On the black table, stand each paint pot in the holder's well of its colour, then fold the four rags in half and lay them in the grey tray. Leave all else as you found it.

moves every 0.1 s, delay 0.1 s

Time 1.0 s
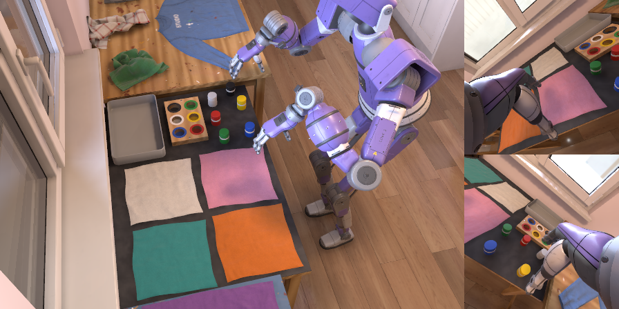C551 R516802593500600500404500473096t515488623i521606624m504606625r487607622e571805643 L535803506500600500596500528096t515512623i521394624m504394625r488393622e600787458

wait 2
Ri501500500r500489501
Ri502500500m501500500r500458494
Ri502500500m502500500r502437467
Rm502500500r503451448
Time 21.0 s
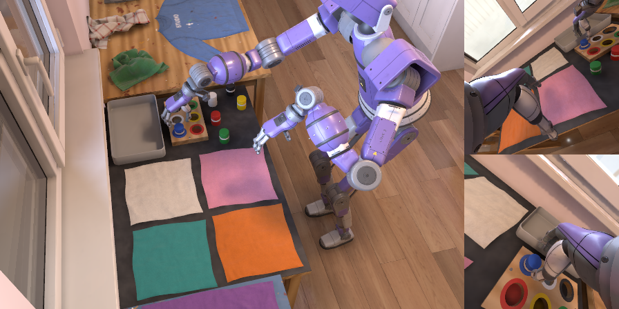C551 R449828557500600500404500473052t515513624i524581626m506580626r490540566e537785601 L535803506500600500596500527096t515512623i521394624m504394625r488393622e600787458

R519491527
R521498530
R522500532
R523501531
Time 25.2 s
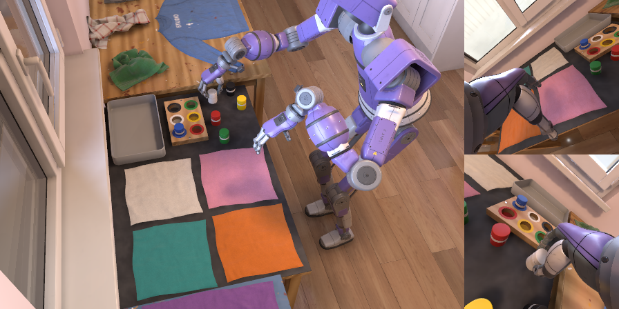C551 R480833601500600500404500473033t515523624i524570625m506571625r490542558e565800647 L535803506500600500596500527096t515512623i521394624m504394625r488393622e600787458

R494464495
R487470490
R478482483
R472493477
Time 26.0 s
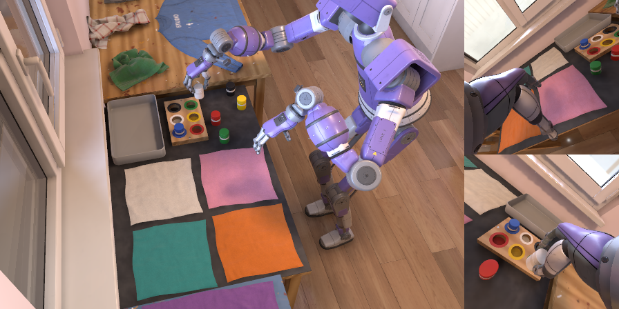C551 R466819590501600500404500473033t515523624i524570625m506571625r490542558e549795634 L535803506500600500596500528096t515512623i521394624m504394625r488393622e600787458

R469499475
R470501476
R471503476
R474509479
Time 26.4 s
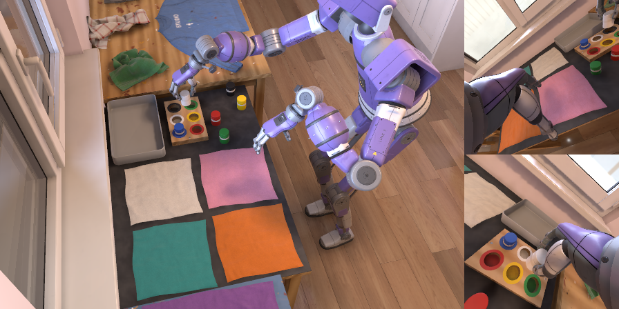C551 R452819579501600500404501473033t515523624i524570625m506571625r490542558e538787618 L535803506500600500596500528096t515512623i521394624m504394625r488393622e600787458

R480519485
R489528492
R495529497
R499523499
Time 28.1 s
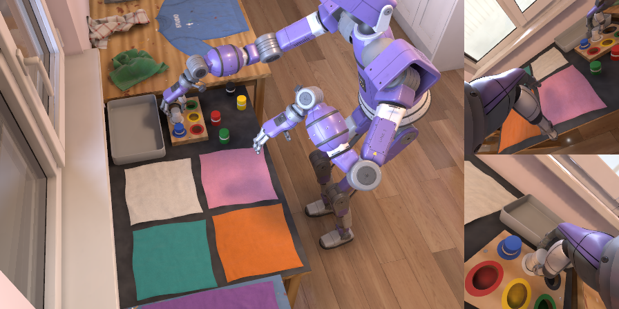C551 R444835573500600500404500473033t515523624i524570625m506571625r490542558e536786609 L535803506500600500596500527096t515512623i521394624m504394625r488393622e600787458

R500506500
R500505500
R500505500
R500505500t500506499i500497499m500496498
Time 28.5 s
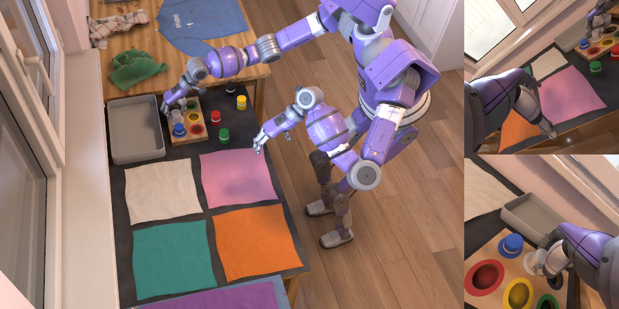C551 R444837573500600500404500473033t515523624i524570625m506571625r490542558e536786609 L535803506500600500596500527096t515512623i521394624m504394625r488393622e600787458

R500506500
R500505500
R500504500
R500502500
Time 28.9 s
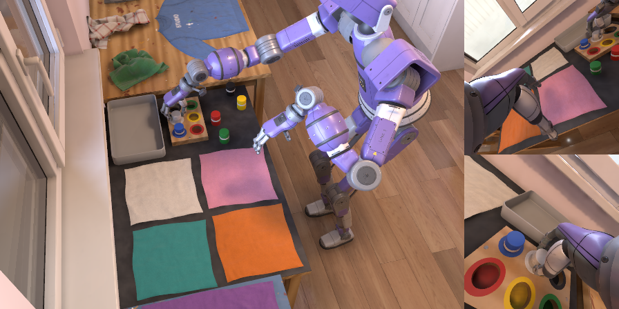C551 R444839573500600500404500473032t515523624i524570625m506570624r490542558e537786608 L535803506500600500596500527096t515512623i521394624m504394625r488393622e600787458

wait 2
Rt500503500i500498500m500498500
Rt500501500i500499500m500499500
Rt500499500i500501500m500501500
Rt500499500i500502500m500502500
Rt500498500i500503500m500503500
Rt500497500i500503500m500503500
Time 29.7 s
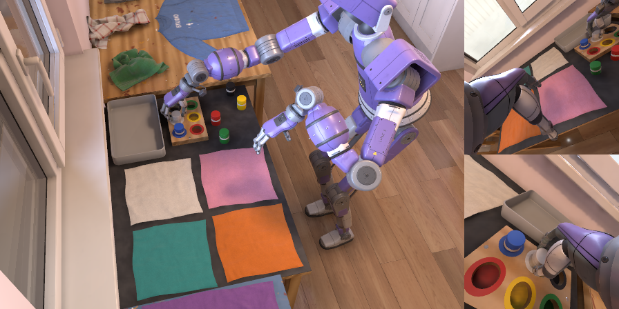C551 R445840573500600500404500473036t515521624i524572625m506572625r490542558e537786608 L535803506500600500596500527096t515512623i521394624m504394625r488393622e600787458

Rt500493500i500507500m500507500r500499503
Rt500493500r500499505
Ri500505500r500499506
Rr500499505
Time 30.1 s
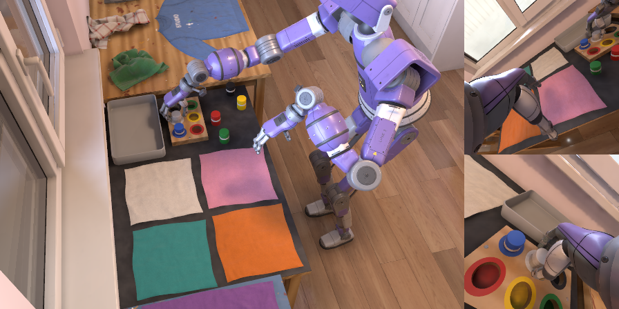C551 R445840573500600500404500473049t514514624i524578625m506579625r490541561e537786608 L535803506500600500596500527096t515512623i521394624m504394625r488393622e600787458

Rm500501501
hold
Rr500500501
hold
R500499500
R500496500
R500490500
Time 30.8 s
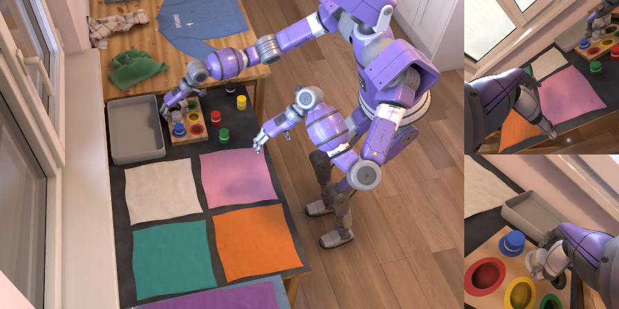C551 R444840573500600500404500473052t514513624i524580625m506580626r490540566e537786608 L535803506500600500596500527096t515512623i521394624m504394625r488393622e600787458

R500483500
R501475501
R504468504
R511470509
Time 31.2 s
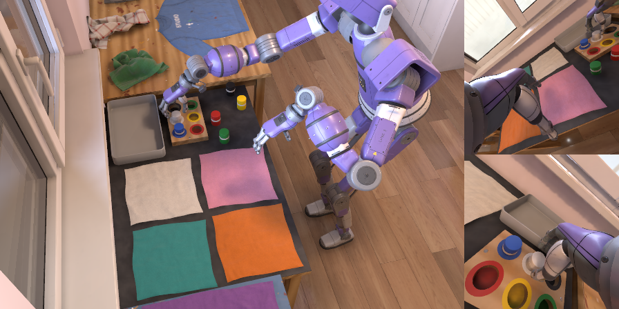C551 R445831573500600500404500473052t514513624i524580625m506580626r490540566e536786611 L535803506500600500596500527096t515512623i521394624m504394625r488393622e600787458

R521481517
R529492523
R531498526
R532500526
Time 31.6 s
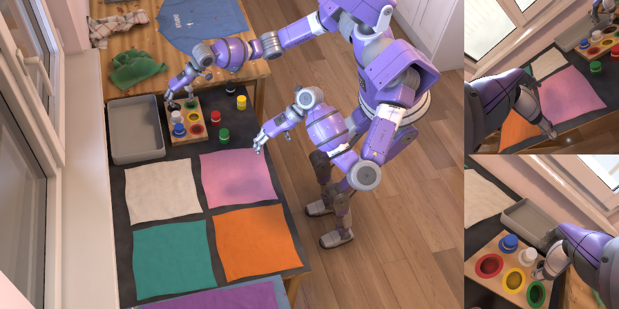C551 R454824580499600500404499473052t515513624i524580625m506580626r490540566e543792623 L535803506500600500596500527096t515512623i521394624m504394625r488393622e600787458

R532502525e523512535
R533501526
R532501526
R532501526
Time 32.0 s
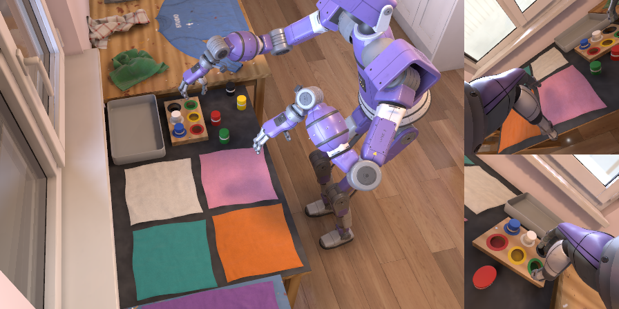C551 R467824591499600500404499473052t515513624i524580625m506580626r490540566e553797637 L535803506500600500596500527096t515512623i521394624m504394625r488393622e600787458

R532501526
R531500526
R532500526
R532501526
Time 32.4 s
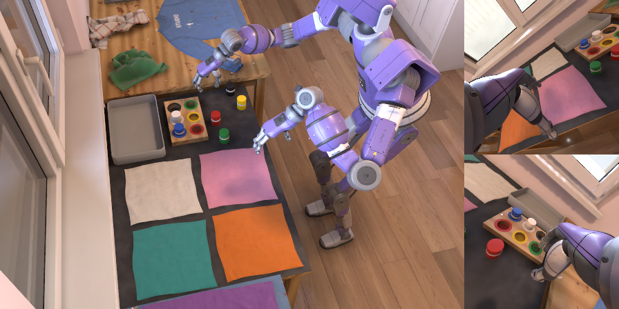C551 R480824601499600500404499473052t515513624i524580625m506580626r490540566e565798650 L535803506500600500596500527096t515512623i521394624m504394625r488393622e600787458

R532501526
R531502525
R530505524
R526513520
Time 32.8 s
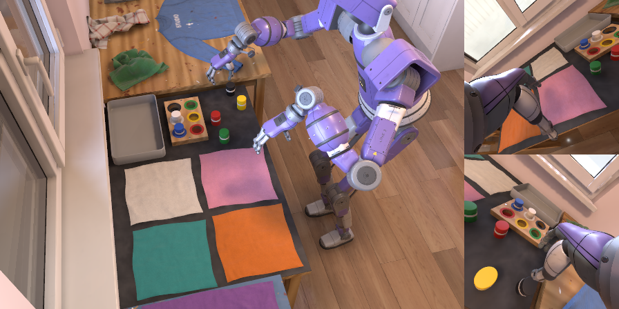C551 R493825611499600500404499473052t515513624i524580625m506580626r490540566e578795661 L535803506500600500596500527096t515512623i521394624m504394625r488393622e600787458

R516525514
R507532507
R502531502
R501524500
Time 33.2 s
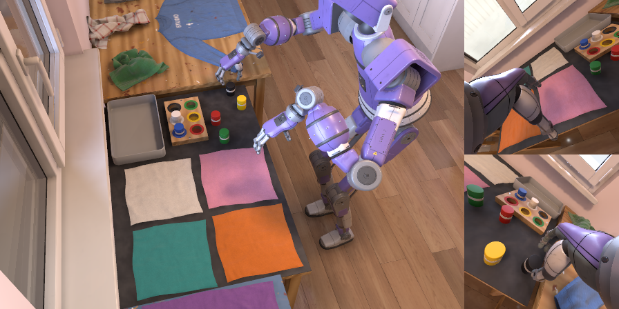C551 R499833616500600500404500473052t515513624i524580625m506580626r490540566e585796663 L535803506500600500596500527096t515512623i521394624m504394625r488393622e600787458

R500516500
R500508500
R500504499
hold
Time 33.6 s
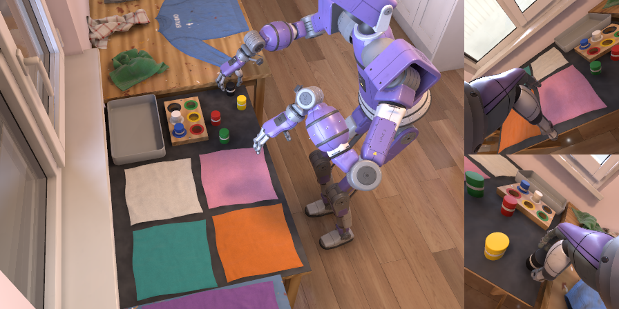C551 R499841617500600500404500473052t515513624i524580625m506580626r490540566e587798661 L535803506500600500596500527096t515512623i521394624m504394625r488393622e600787458

hold
hold
Rt500505500i500495500m500495500
Rt500511500i500490500
Rt500505500i500495500m500495500
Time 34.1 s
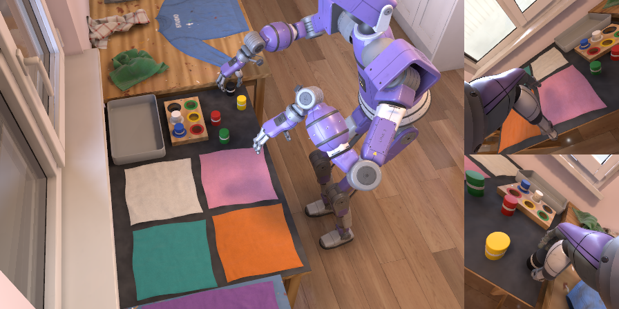C551 R499841616500600500404500473043t515518624i524575625m506577626r490540566e587798661 L535803506500600500596500527096t515512623i521394624m504394625r488393622e600787458

Rt500504500i500495500m500494500
Rt501500500i499500500m500497500
Rt501504499i499498500m500498499r500500499
Rt501507499i499496500m500498499r500500497
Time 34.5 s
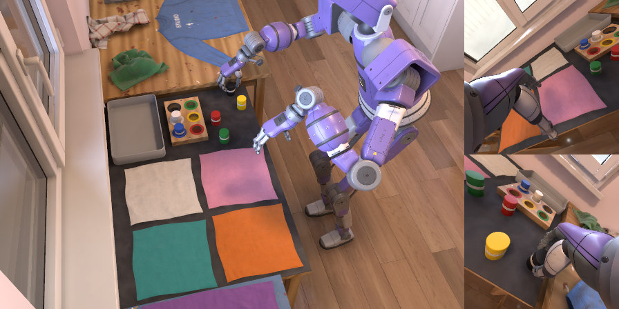C551 R499841616500600500404500473036t515521624i523572625m506572625r490540566e587798661 L535803506500600500596500527096t515512623i521394624m504394625r488393622e600787458

Rt500507499
Ri500496499m500497499r500500497
Rt500506499i500496499m500496499r500500497
hold
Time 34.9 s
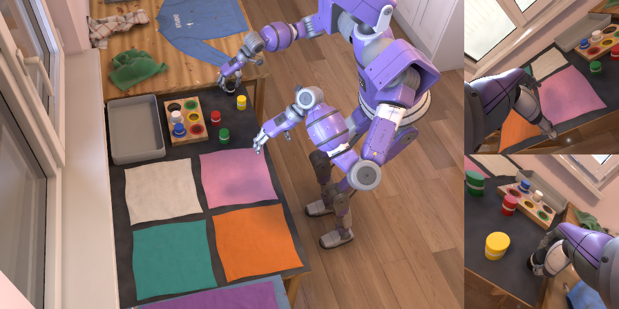C551 R499841616500600500404500473033t515523624i524570625m506571625r490540561e587798661 L535803506500600500596500527096t515512623i521394624m504394625r488393622e600787458

Rr500500497
Rr500501497
R500498500
R500495500
R500489500t501507499r500501499
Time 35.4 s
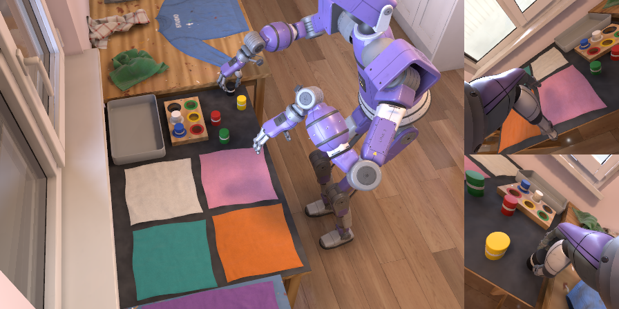C551 R499841616500600500404500473033t515523624i524570625m506571625r490541558e587798661 L535803506500600500596500527096t515512623i521394624m504394625r488393622e600787458

R500482500
R499475500
R498467500
R493467497
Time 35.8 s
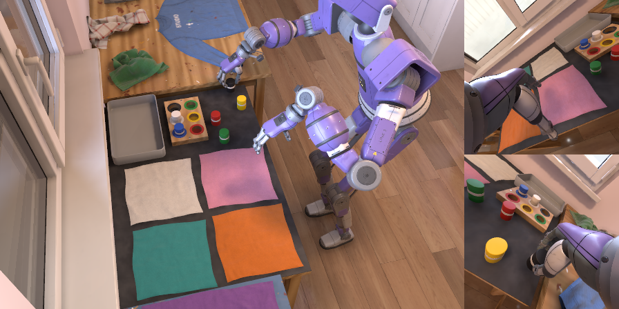C551 R499832616500600500404500473032t515523624i524570625m506571625r490542557e584795664 L535803506500600500596500527096t515512623i521394624m504394625r488393622e600787458

R482473492
R472483487
R466492484
R463498483
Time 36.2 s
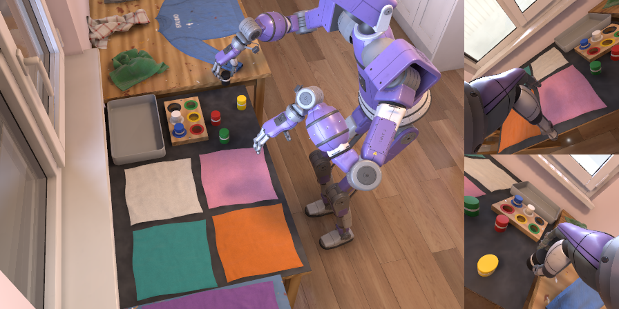C551 R491823613500600500404500473032t515523624i524570625m506571625r490542557e572794659 L535803506500600500596500528096t515512623i521394624m504394625r488393622e600787458

R463500483
R463500483
R463500483
R463500483
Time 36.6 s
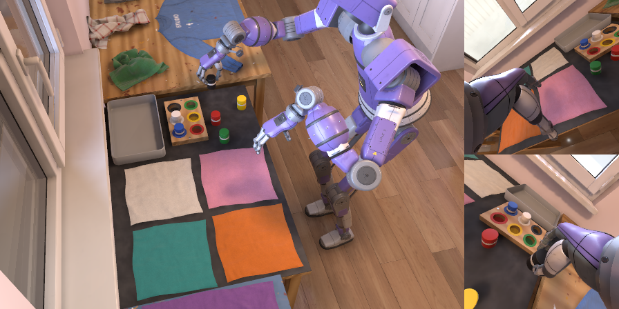C551 R476823606501600500404501473032t515523624i524570625m506571625r490542557e559795648 L535803506500600500596500528096t515512623i521394624m504394625r488393622e600787458

R464500483
R464500483
R463499483
R463499483
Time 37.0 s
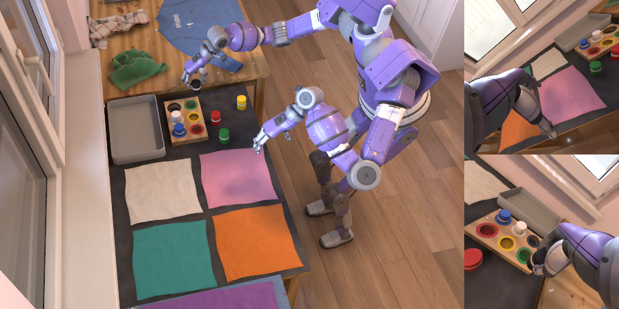C551 R462823600501600500404501473032t515523624i524570625m506571625r490542557e550793640 L535803506500600500596500528096t515512623i521394624m504394625r488393622e600787458

R463500483
R465503484
R467510485
R475517489
